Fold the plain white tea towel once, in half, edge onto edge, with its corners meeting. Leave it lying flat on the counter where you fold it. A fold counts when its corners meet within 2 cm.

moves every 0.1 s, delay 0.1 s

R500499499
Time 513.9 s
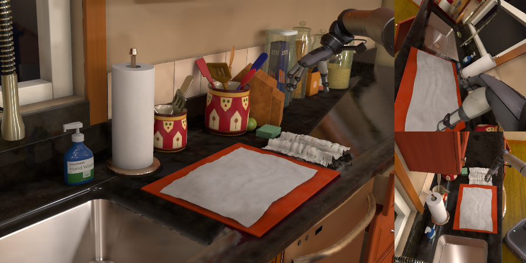C519 R580577568500600500401500485080t513490603i518589604m503590605r489590602e610532501

R500500499
R498502498
R495506498499498500500
R491511497498497499500e498501504
R486516495497496499500e498501506
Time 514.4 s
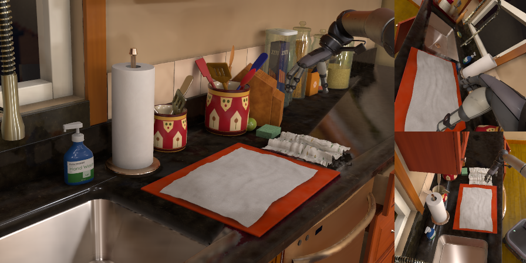C519 R579578567500600500401500484080t513490603i518589604m503590605r489590602e610532501

R481522493497494499500e497502507
R477527490496493499500e496503509
R473533487495492499500e495504511
R469538483493491499500e494505513
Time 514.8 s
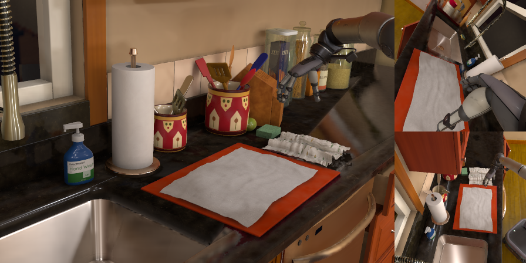C519 R573585565502600496402501478080t513490603i518589604m503590605r489590602e609533503

R465543477492489500500e493506514
R462546471491488500500e493507515
R459548464490487501500e493507516
R457549456489486502500e493508516
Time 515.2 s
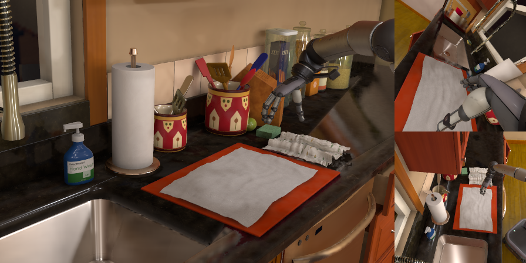C519 R563598558504599488405500468080t513490603i518589604m503590605r489590602e607534507

R456548447488486503500e493508517
R455546438487486505500e493509517
R455541429486486506500e493509518
R456535420484486508500e493510518
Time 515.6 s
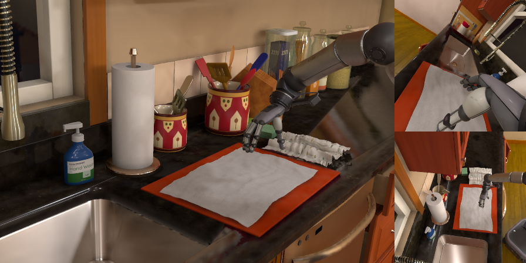C519 R550613542504597476411493454080t513490603i518589604m503590605r489590602e604537511

R457526412483486509500e494510519
R460516405482486510500e494511519
R462505399482487512500e495511519
R466494397483486514500e496511518
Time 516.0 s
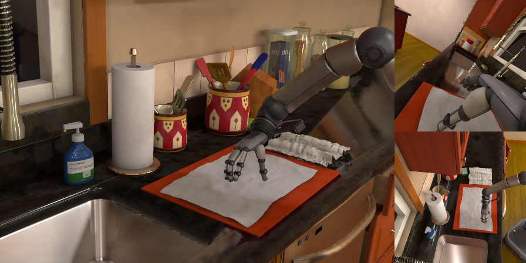C519 R538621515502591459420477444080t513490603i518589604m503590605r489590602e602540517

R471488398490485519500e497510518
R477489404503481528500e498509517
R483497420520477537500e499507514
R488507441535474544500e500505510
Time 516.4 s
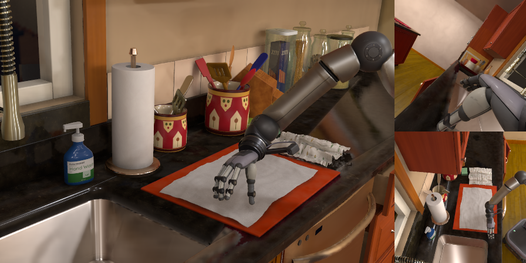C519 R529620484492587451437457435080t513490603i518589604m503590605r489590602e601543522

R491514463546473547500e500504508
R491515480551473547500e500503507
R490512492553474545500e500503509
R488506500553477542500e501505512
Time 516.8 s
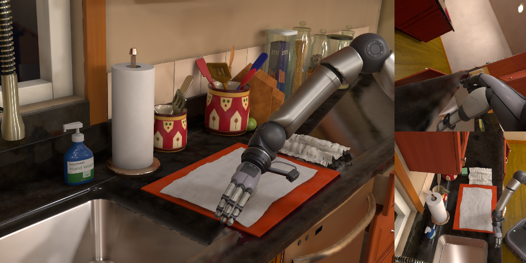C519 R525624473456588483479472406080t513490603i518589604m503590605r489590602e600545524

R488499507550484537500e501508518
R489492515542493528500e503513525
R492487523532504518500e504517532
R498486532520515505500e506522538
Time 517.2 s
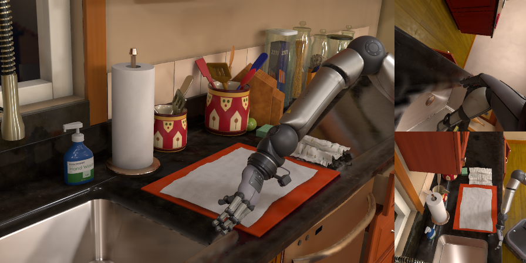C519 R520623476425566512497516401080t513490603i518589604m503590605r489590602e600547529

R506488541508524493500e509527543
R513490546495531482500e513530546
R520492546485534475500e515532544
R524493540478532472500e517530540
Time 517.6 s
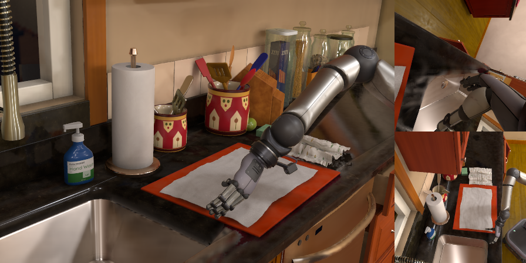C519 R521620488435568535475525406080t513490603i518589604m503590605r489590602e602554541

R525493532475528472500e517527534
R524491523473524473500e516524528
R522490517474520476500e514521523
R519488513475517479500e513518519
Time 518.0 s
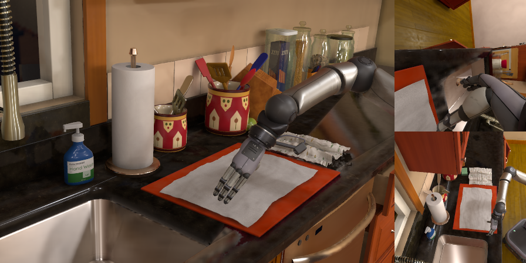C519 R529618499470591530454513412080t513490603i518589604m503590605r489590602e607563553

R517487510478513482500e512515516
R514487508480511485500e511513513
R512488505483508488500
R509490504487506491500
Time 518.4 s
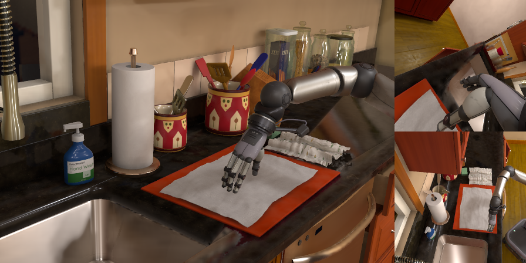C519 R534615502492599510443504418080t513490603i518589604m503590605r489590602e610568558

R507492502491504494500
R504495501494503496500
hold
R501498500
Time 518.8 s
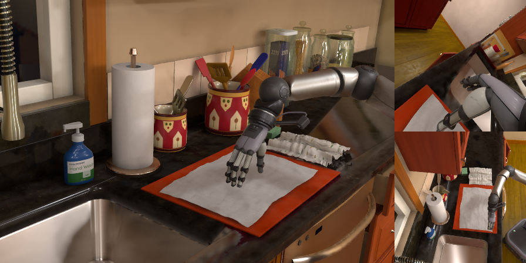C519 R537613502499600501439500420080t513490603i518589604m503590605r489590602e612569560

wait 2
R501499499
hold
R501501499t500506501i500494501m500493500r500493500
R502506499t500512501i500488501m500488500r500488500
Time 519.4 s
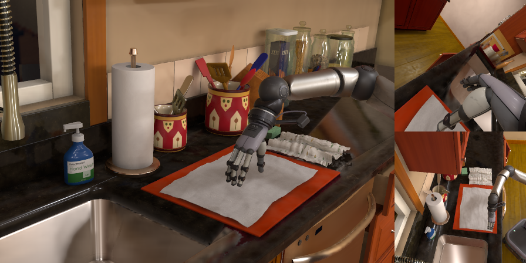C519 R537613503500600500439500421080t513490603i518589604m503590605r489590602e613570560

R503514500i500487501m500488500r500488500
R505526501501501500500t500512500i500489500m500488500r500489500
R505535502t500504500i500499500m500499500r500494500
R505539502500502500500t501517500i500492500m500495500r500494500
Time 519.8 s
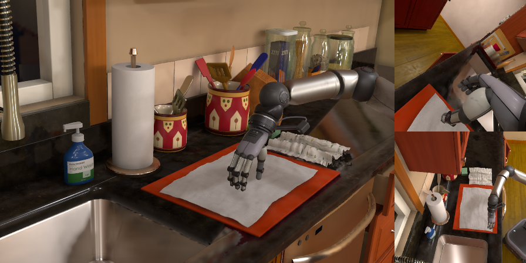C519 R537618503500600500439500421058t513503604i518574606m503575605r490575602e613571561

R504537501t500504500i500497500m500496500
R503532501t501516499i500491500m500494500
R502526500t499496500i500500499m500497500
R502519500i500501500m500499500
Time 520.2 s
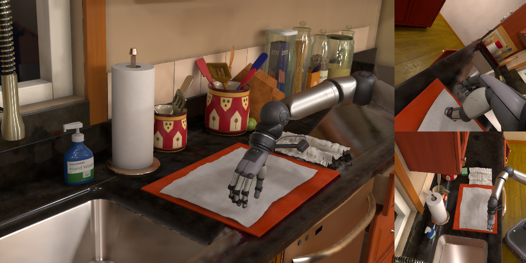C519 R538629504500600500437500422042t513515604i518568606m503571605r490571602e613574562

R501512499
hold
hold
hold
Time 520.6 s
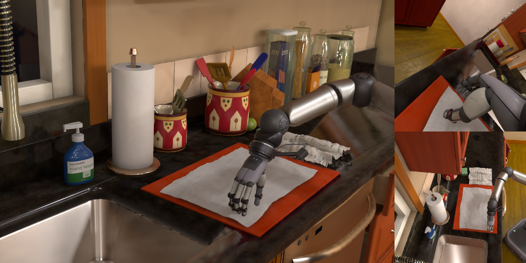C519 R539633504500600500437500422050t512508605i518571606m503570605r490571602e613575562

hold
hold
hold
R501499499
R501498498
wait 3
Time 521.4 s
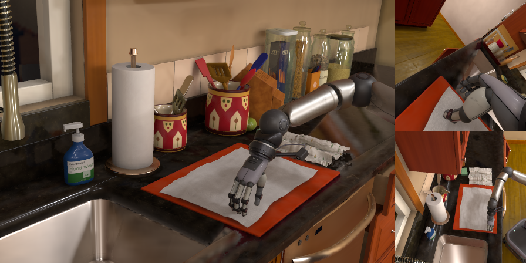C519 R539633504500600500437500422050t512508605i518571606m503570605r490571602e613575562

hold
R501501499
R501504500
R501506500
R501507500
R500507500
